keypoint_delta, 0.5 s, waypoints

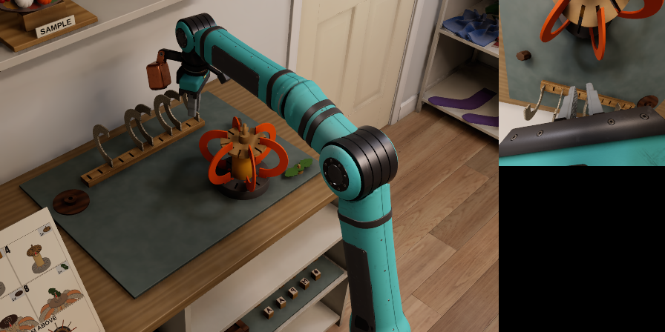R -114 994 1373, -6 100 1, -26 -1 -97, 18. Base. Camera 1176, 2 65 76, 100 -3 0

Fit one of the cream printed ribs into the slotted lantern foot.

R444514608517500501486500518 B500500500
